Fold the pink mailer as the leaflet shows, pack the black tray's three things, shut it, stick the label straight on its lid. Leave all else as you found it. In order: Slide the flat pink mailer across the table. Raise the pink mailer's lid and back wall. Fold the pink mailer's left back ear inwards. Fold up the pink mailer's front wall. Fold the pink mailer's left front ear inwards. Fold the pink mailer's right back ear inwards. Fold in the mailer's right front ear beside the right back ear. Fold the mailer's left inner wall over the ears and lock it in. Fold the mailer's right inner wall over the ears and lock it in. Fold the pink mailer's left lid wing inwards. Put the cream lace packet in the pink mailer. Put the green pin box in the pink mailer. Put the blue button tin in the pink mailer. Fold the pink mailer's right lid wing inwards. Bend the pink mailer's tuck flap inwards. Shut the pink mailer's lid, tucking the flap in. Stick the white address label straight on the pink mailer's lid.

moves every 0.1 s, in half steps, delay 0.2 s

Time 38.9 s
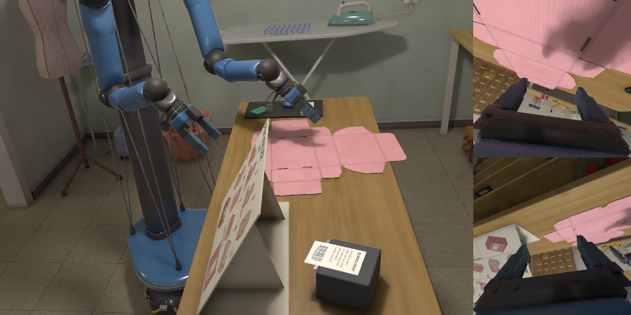C529 R471661563565573480529501596094e377638630 L557670615566573485504516599094e468633686

R598528540500486500500 L595522529510500499500
R598528540500486500500 L592520526508500500500
R598528540501486501500 L584518523508500500500
R598526540501488501500 L562514519507500499500
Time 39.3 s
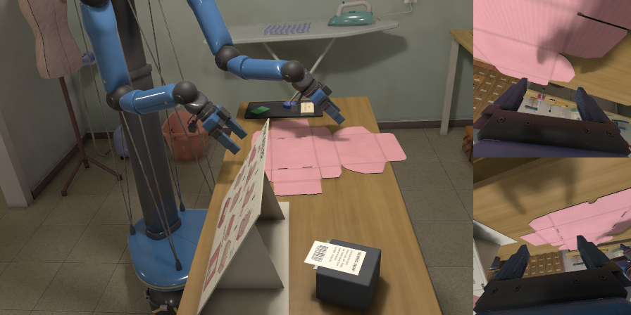C529 R492668573566574487518501598094e387638623 L578675622566574491504509600094e480628682

R596526539500488500500 L540508514504500499500
R592526537501488499500 L517502506
R584524535501488499500 L504500501
R564516526500492500500
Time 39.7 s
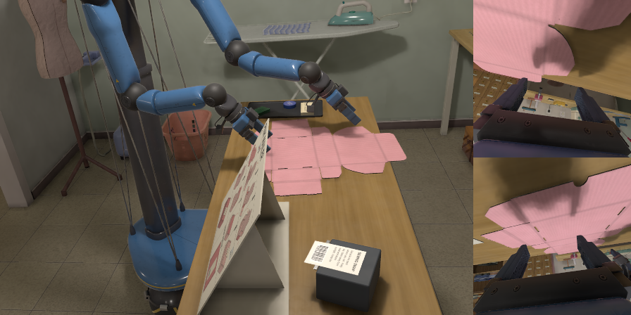C529 R511674581567574493510500599094e397637618 L588677625567574494504505600094e487625679

R543510517500494500500
R521504507
hold
hold
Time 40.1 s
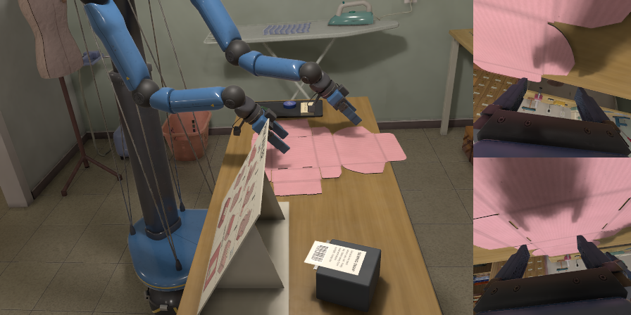C529 R524677586567574497504500600094e408634616 L589677625567574493504505600094e487624679

hold
hold
L499498501
hold
hold
